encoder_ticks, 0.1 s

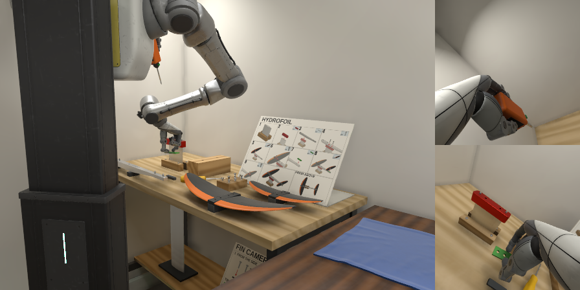R joints 55 30 -100 114 24 -102 146, 501 -81 108, 4 2 -100, 78 -62 2, 6, tips 17 35 122, 18 67 124, 7 48 69, -11 45 62. L joints 117 59 -113 128 30 -48 102, 637 32 553, 38 -10 -92, -82 42 -39, 36, tips 14 -22 134, 25 -74 135, 7 -75 135, -11 -69 131. Torso joints 889. Base. Camera -903 -491 391, 98 14 -17, 14 -99 0
2676,2392,905,3342,2318,887,3709,6,17,35,122,18,67,124,7,48,69,-11,45,62,3375,2719,765,3505,2385,1500,3210,36,14,-22,134,25,-74,135,7,-75,135,-11,-69,131,889,0,0,2048

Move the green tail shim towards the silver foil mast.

2684,2328,882,3330,2299,882,3697,0,17,41,121,19,63,122,7,48,69,-11,45,63,3377,2720,765,3505,2387,1501,3210,21,14,-60,121,24,-56,129,6,-60,128,-12,-67,130,888,0,0,2048
